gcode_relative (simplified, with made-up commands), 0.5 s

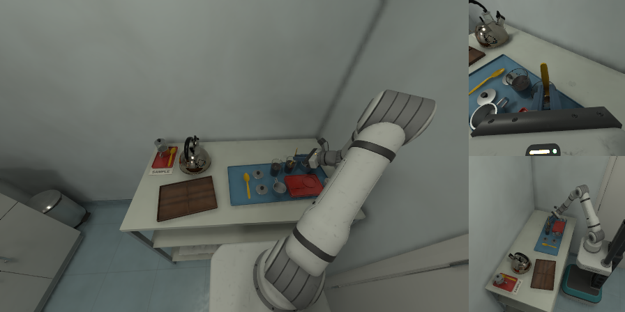R 557 -219 963, 59 58 -56, 70 -71 0, 10. Base. Camera 4 145 1571, 69 -4 -72, -6 -100 0

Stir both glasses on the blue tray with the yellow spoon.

G91 G1 X-6.8 Y8.1 Z0.4 A0.0 B0.0 C0.0 S6.0
